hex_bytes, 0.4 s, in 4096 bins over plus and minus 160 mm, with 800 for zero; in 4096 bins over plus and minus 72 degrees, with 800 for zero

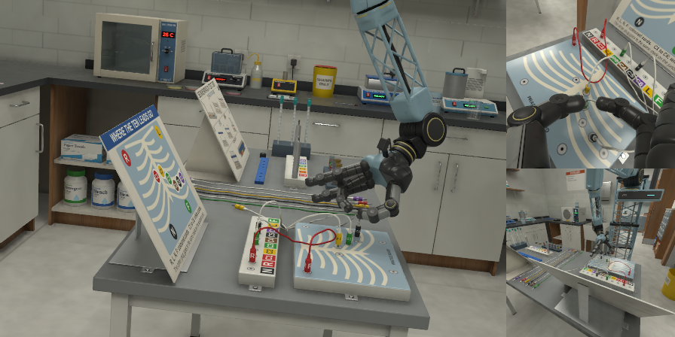R 258 402 1319, -59 63 -51, -71 -10 70, 15, tips 0 -20 158, 30 122 159, 0 18 160, -30 123 159. Camera 1298, 2 24 97, 100 -9 0

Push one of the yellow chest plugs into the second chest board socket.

7F07FE7DA800800800E5B80080080080080D7FF800800800800800800
